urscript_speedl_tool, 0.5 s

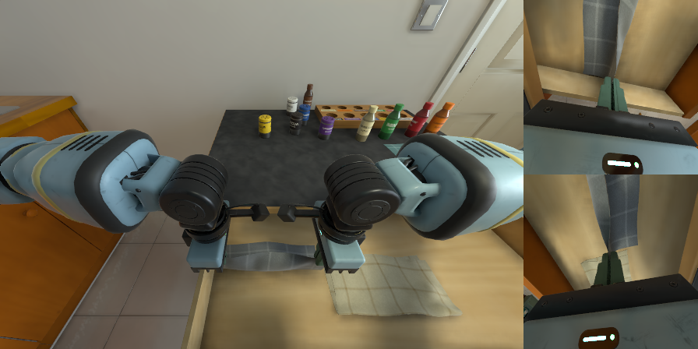R 124 375 155, 0 100 0, 0 0 100, 2. L -86 376 157, -1 100 0, 0 0 -100, 2. Base. Head 0 42. Camera 1188, 0 67 74, 100 0 0

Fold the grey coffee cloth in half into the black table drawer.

speedl(in_tool([0.000, -0.081, 0.063, 0.00, 0.00, 0.00]), a=5) # right
rq_move(253) # right
speedl(in_tool([0.000, 0.081, 0.064, 0.00, 0.00, 0.00]), a=5) # left
rq_move(252) # left
set_base([0.000, 0.000, 0.000])
set_head([0.00, 0.00])
